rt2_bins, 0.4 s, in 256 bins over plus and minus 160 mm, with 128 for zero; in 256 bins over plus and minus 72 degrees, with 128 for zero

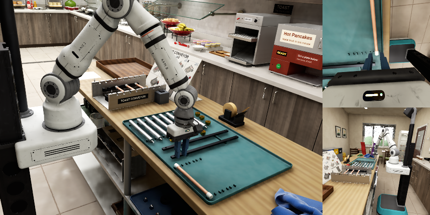R 393 -357 78, 0 0 -100, -100 -2 0, 21. Base. Camera -152 -1054 635, 50 77 -39, 85 -52 6

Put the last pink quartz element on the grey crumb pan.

0 128 101 118 128 128 128 206 128 128 128
